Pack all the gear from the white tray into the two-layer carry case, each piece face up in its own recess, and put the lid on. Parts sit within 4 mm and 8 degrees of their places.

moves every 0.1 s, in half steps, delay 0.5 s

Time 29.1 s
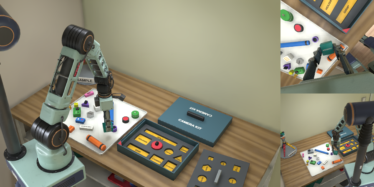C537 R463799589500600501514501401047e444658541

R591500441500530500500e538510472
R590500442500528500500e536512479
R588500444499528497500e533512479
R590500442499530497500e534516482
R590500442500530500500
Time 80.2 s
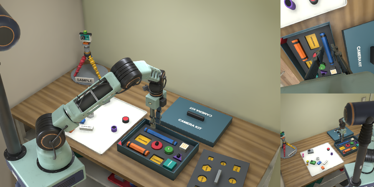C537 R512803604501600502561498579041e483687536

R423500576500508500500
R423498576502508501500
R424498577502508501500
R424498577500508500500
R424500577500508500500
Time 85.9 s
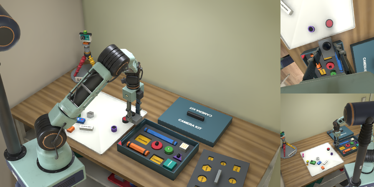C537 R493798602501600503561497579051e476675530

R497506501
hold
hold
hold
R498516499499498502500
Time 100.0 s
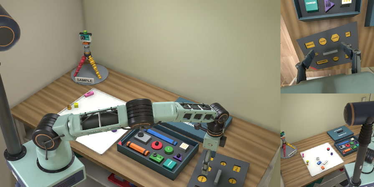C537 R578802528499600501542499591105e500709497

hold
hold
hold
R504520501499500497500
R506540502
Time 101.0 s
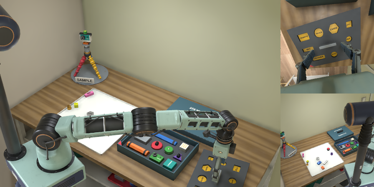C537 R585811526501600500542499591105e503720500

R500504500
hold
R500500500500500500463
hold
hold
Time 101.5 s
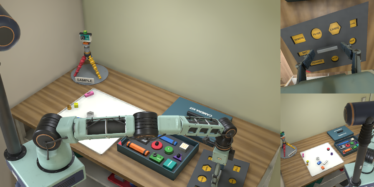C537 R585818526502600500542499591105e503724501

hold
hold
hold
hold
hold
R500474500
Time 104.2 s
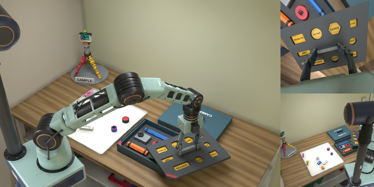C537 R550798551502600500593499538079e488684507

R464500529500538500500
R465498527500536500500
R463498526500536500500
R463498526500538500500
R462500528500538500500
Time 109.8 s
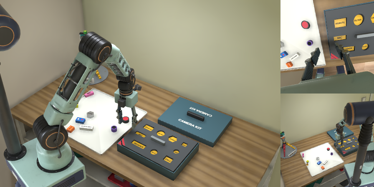C537 R475798596501600501589500454064e456663540

R406506550500492500500
R404506549502492501500
R404506549502490501500e470518540
R407510548502490501500e471522543
R416520542502494501500e470526545
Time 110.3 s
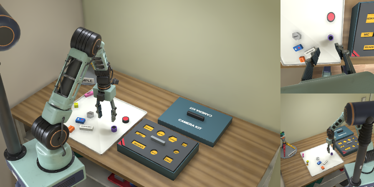C537 R449799609500600501593500463064e446665551

R433530535500496500500
R462534520
R487532508
R500518500
R500506500
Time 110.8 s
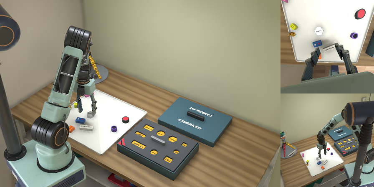C537 R423802623500600501596500470064e437670564

hold
hold
hold
R500518500502498501500
R500536500
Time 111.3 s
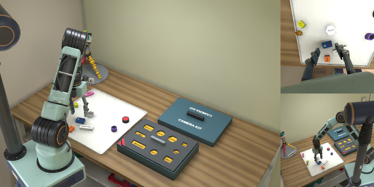C537 R415809626500600501596500471064e434675569

R500542500
R500534500
R500524500
R500518500
hold
R500502500
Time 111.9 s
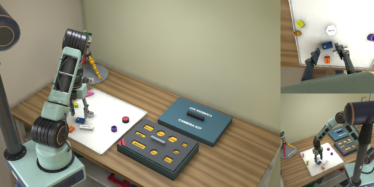C537 R415814626499600501596501472064e434678572

hold
R500500500500500500473
R500500500
hold
hold
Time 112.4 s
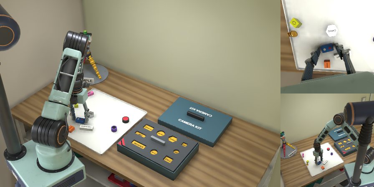C537 R415819626499600502596501472064e434681574

hold
hold
hold
hold
R500472500
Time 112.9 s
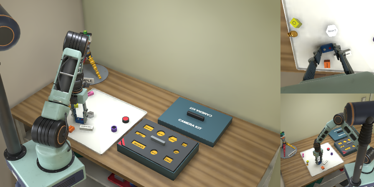C537 R415819626499600502596501472047e434681574

R503442499
R511416498500502500500
R524404492500506500500
R553414485500510500500
R579436479499510502500
R597464474497510501500
R605480469498512499500
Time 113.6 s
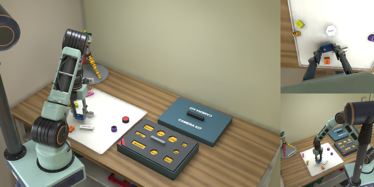C537 R416808626500600502596501472047e435674568

R608492469500512500500
R607498471500510500500e545502470
R607502471498510499500e544506474
R607500471498512499500
R605500469498512499500
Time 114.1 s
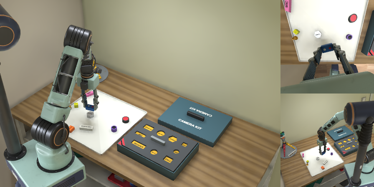C537 R438792620500600502593501462047e442664553

R606500468501510498500
R608500469501510498500
R608500469498512499500
R607504471498512499500
R604506471501510498500
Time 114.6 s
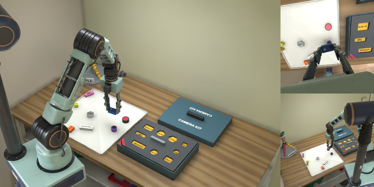C537 R468792612500600501588501453047e454666546

R593518473501508498500
R577530479499506497500
R544536489
R515534496
R501520498
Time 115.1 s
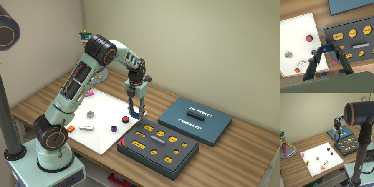C537 R500793603500600502582501443047e465670541

R497506501500500500500
hold
R500500500
hold
hold
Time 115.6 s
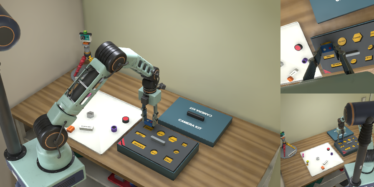C537 R508801600501600501581500442047e472676542

hold
R497514501
R494526501
R494528501
R499522502
R500516500
R500512500
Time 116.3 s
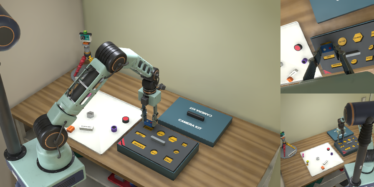C537 R508801600501600501581500442047e472677542

hold
hold
R500500500500500500511
hold
hold
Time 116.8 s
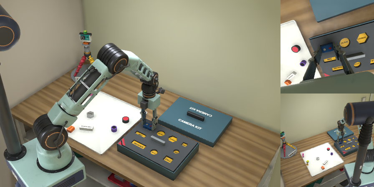C537 R508807601500600501581500442047e473680544

hold
hold
hold
R499476502
R492452504500502500496
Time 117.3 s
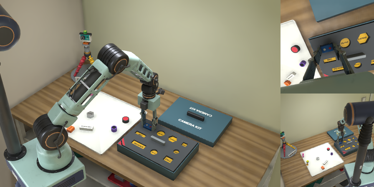C537 R508808601500600501581500442057e473680544

R462448518500506500500e475470490
R429462534502508501500e465472505
R412480542500510500500
R408492544500510500500
R407502546499510502500
R407506546499510502500
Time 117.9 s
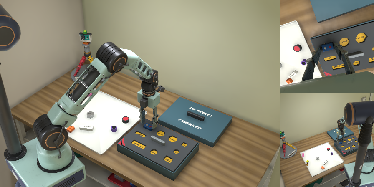C537 R506801601501600502581500441054e470675542

R407506546500510500500
R404506546502512501500
R405508544502512501500
R407508546499510502500
R407506546499510502500
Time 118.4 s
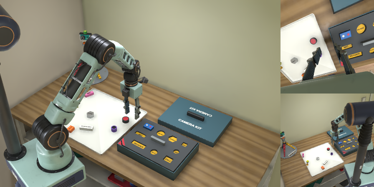C537 R481797613500600501575501433054e458671550

R407508546502510501500
R405508544502510501500e462512535
R407512546500510500500e461518536
R421522538500508500500
R437530530502506501500
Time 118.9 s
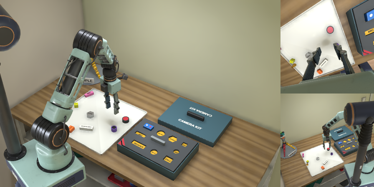C537 R455799626500600501567501426054e445672561

R464534517
R489532505
R499518502
hold
hold
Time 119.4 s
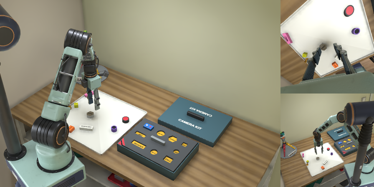C537 R431803637500600501560501420054e435677571

R500500500
hold
hold
R500518500498500499500
R498536499
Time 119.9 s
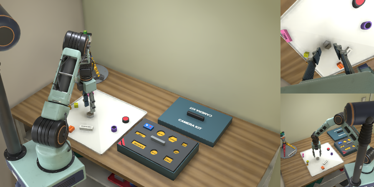C537 R427809638499600502560502420054e434680573

R498540499
R500534500
R500526500
R500518500
R500508500
hold
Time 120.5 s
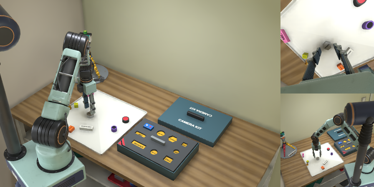C537 R427814638500600501560501420054e434683576

hold
R501500498500500500473
hold
R500500500
hold
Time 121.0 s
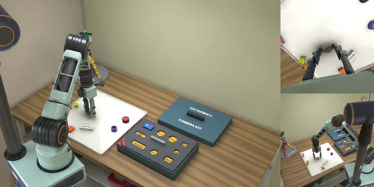C537 R427819638500600501560501420054e434686578

hold
hold
hold
hold
R500474500
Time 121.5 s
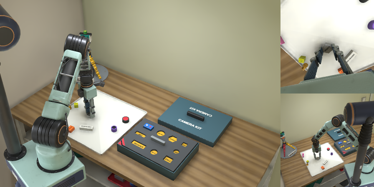C537 R427819638500600501560501420037e434686578

R500446500
R508420496500502500500
R518410491
R542416477499504502500
R565434464497504501500
R582456457500506500500
R587476453500506500500
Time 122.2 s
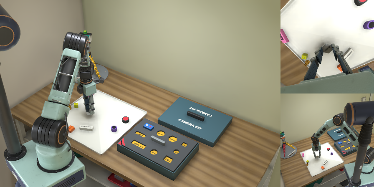C537 R428809638500600502559501419037e434679573

R591488451498506499500e541486460
R594496450e542492466
R594500450500504500500
R592500449500506500500
R592500449498506499500
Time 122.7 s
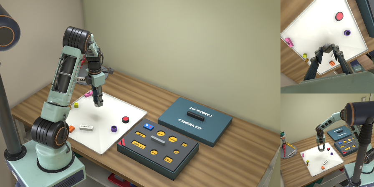C537 R446793628500600502556502417037e440668559

R591500451498506499500
R593500452500506500500
R592500449500504500500
R593500447499504497500
R591500451499506497500
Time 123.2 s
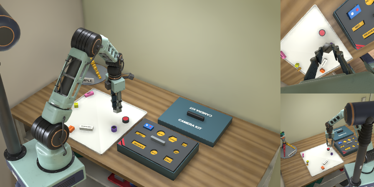C537 R471792614500600501552501414037e451666550

R591500451500506500500
R592502449500504500500
R592500449501504498500
R591500451500506500500
R591502451498506499500
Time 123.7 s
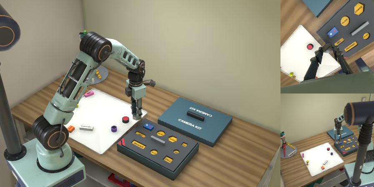C537 R497792601501600501547501412037e460667542

R590508452499504497500
R577520458501504498500
R561530466
R534536482
R512532493e518518498
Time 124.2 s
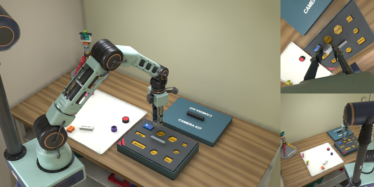C537 R523792587500600501543501410037e471673536

R500518500
R499506502
hold
hold
hold
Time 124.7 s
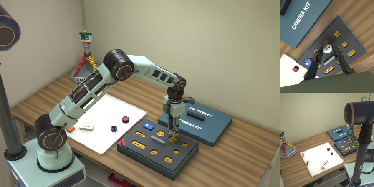C537 R537800579501600501541501409037e480681534

R502512501
R501526503
R501530503
R500522500
R500514500
R500510500
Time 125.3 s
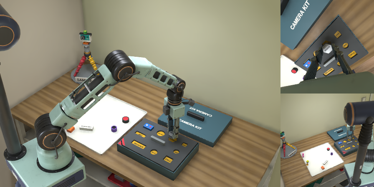C537 R537801579501600502541501409037e480681534

R500506500
hold
hold
R500500500499500502511
hold
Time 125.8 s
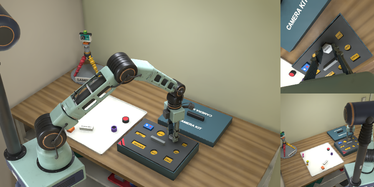C537 R537807580501600502541501409037e482684535

hold
hold
hold
hold
hold
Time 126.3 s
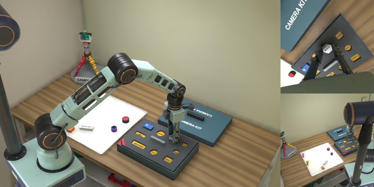C537 R537808580500600501541501409037e483685535

hold
hold
hold
R499474502
R494452506500500500506
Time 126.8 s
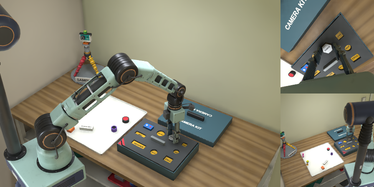C537 R537808580500600501541501409048e483685535

R468448526
R438462550
R421480563
R419494563
R418504565
R419506566
R418508568500498500500
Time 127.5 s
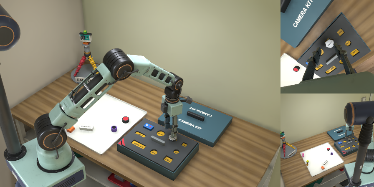C537 R530798585500600501541501409054e476678537

R419508563
R418508565e472504534
R416508567
R418510565
R421514563
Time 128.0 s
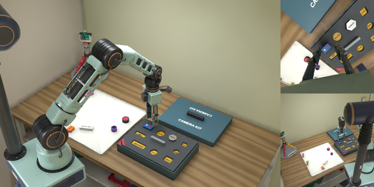C537 R507798603501600501542500409054e466675547

R431522555
R445530545
R469534525
R489532509
R500518500
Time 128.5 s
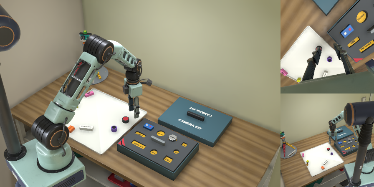C537 R484801621500600501542500409054e457677558

hold
hold
R500500500
hold
hold
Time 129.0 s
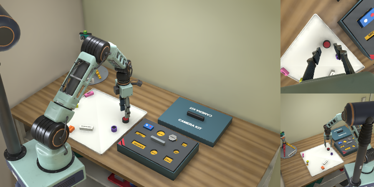C537 R476809628500600501542501409054e455681565

R502520501
R502538504
R502542504
R502534501
R498526499
R498518499
R500510500
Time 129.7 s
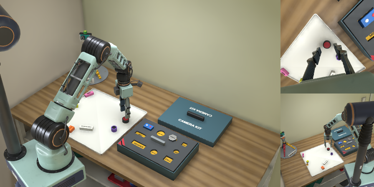C537 R476811628500600501542501409054e456684566

hold
hold
R500498500500498500473
hold
R500500500
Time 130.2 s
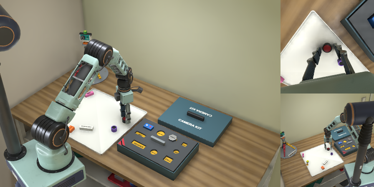C537 R477819628500600501542501409054e457688569

hold
hold
hold
hold
hold
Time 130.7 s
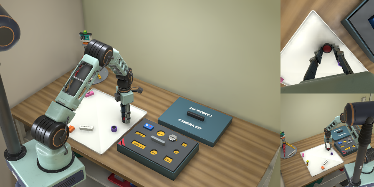C537 R477819628500600501543501410037e457688569

R500478500
R500452500
R504426498
R511412491
R531416475
R551430460
R564454449e526476450
R572472440
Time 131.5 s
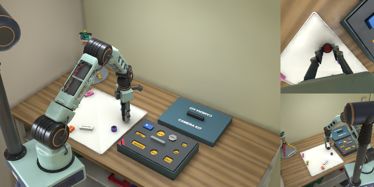C537 R477812628500600501543501410036e455682565

R574486437
R577494436
R576498438
R577500436
R577504436498502499500
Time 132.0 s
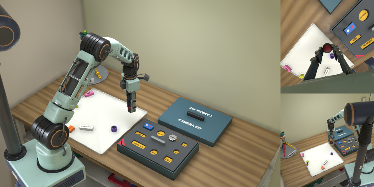C537 R489794618500600501543501410036e459673552

R575510439
R562522448
R547532459
R526534479
R508530496
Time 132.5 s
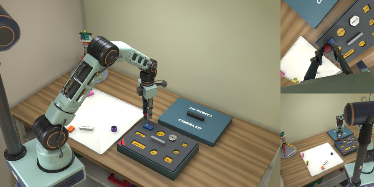C537 R510792600500600501543501410036e467673542

R500518500
hold
hold
hold
hold
